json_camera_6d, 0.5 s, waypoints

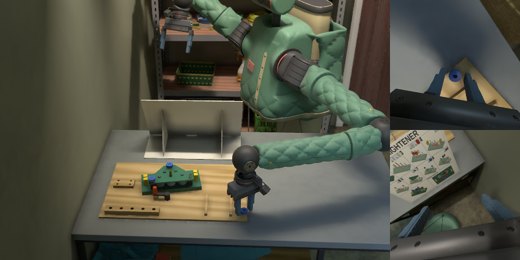R -85 -346 2092, -16 98 14, -91 -20 35, 110. L 166 268 1672, 2 85 53, -87 28 -41, 39. Base. Camera 1140, -2 -85 -53
{"right": {"position": [-0.085, -0.346, 2.092], "rotation": [-0.373, 0.076, -0.925, -0.914, -0.202, 0.352], "gripper": 0.110}, "left": {"position": [0.166, 0.268, 1.672], "rotation": [0.494, 0.453, -0.742, -0.869, 0.280, -0.408], "gripper": 0.039}, "base": [0.000, 0.000, 0.000]}

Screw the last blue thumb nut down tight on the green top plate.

{"right": {"position": [-0.085, -0.346, 2.091], "rotation": [-0.373, 0.076, -0.925, -0.914, -0.202, 0.352], "gripper": 0.110}, "left": {"position": [0.166, 0.268, 1.672], "rotation": [0.494, 0.452, -0.743, -0.869, 0.279, -0.408], "gripper": 0.021}, "base": [0.000, 0.000, 0.000]}
